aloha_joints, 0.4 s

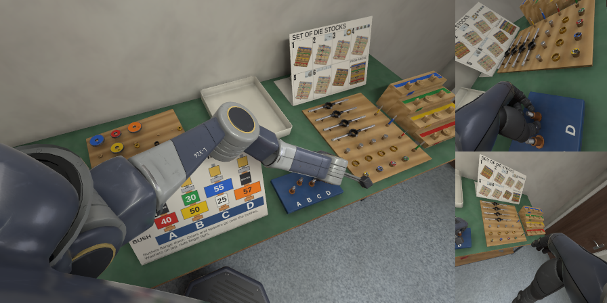R joints 78 80 -45 102 77 -100 13, 432 -402 451, 0 0 -100, 100 0 0, 96, tips 15 -12 123, 21 106 124, 4 106 125, -13 107 122, -28 104 102. L joints -19 67 -111 38 47 -48 86, 575 -119 40, 0 0 -100, -100 4 0, 9, tips 15 -29 125, 15 -64 126, 7 -43 70, -10 -42 62, -22 -41 56. Torso joints 739. Base. Head 24 56. Camera 100 26 738, 52 23 -83, 40 -92 0
[-0.334, 1.177, -1.941, 0.662, 0.822, -0.832, 1.508, 0.09, 0.015, -0.029, 0.125, 0.015, -0.064, 0.126, 0.007, -0.043, 0.070, -0.010, -0.042, 0.062, -0.022, -0.041, 0.056, 1.370, 1.396, -0.780, 1.782, 1.340, -1.752, 0.228, 1.00, 0.015, -0.012, 0.123, 0.021, 0.106, 0.124, 0.004, 0.106, 0.125, -0.013, 0.107, 0.122, -0.028, 0.104, 0.102, 0.739, 0.000, 0.000, 0.000, 0.411, 0.970]

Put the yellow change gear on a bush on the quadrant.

[-0.293, 1.220, -1.929, 0.746, 0.819, -0.882, 1.506, 0.10, 0.015, -0.030, 0.125, 0.015, -0.064, 0.126, 0.006, -0.043, 0.074, -0.010, -0.042, 0.064, -0.022, -0.041, 0.058, 1.370, 1.396, -0.780, 1.782, 1.340, -1.752, 0.228, 1.00, 0.015, -0.012, 0.123, 0.021, 0.106, 0.124, 0.004, 0.106, 0.125, -0.013, 0.107, 0.122, -0.028, 0.104, 0.102, 0.739, 0.000, 0.000, 0.000, 0.411, 0.970]
